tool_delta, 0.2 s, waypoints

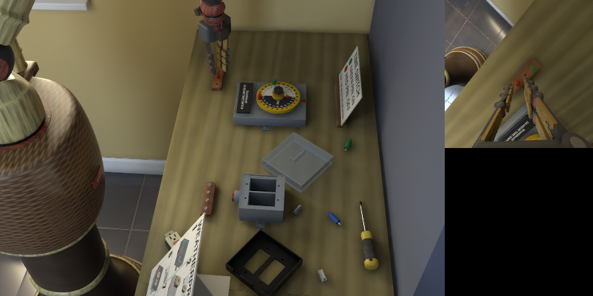R -74 1126 1366, 0 100 0, 78 0 62, 26. Base. Camera 2055, -4 74 67, 100 5 0

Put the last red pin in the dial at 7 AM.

R499499502500501500500 B500500500
